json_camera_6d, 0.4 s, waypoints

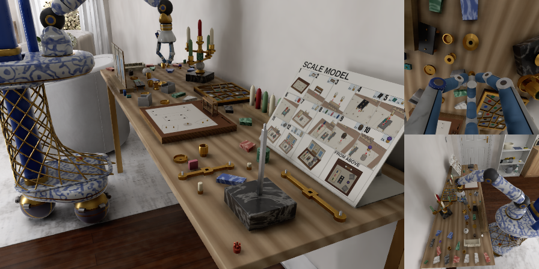R -174 -379 1672, 1 91 41, 99 -7 12, 16, tips 0 -16 147, 14 8 147, -14 8 146. Base. Camera 1231, 0 -92 -40
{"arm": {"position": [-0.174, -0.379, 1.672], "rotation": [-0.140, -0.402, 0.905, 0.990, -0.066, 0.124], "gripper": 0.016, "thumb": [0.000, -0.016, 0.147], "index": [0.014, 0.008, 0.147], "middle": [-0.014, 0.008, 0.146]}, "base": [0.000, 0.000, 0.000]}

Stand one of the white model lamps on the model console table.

{"arm": {"position": [-0.172, -0.377, 1.671], "rotation": [-0.139, -0.403, 0.904, 0.990, -0.065, 0.124], "gripper": 0.002, "thumb": [0.000, -0.012, 0.145], "index": [0.009, 0.005, 0.145], "middle": [-0.011, 0.006, 0.145]}, "base": [0.003, -0.048, 0.000]}
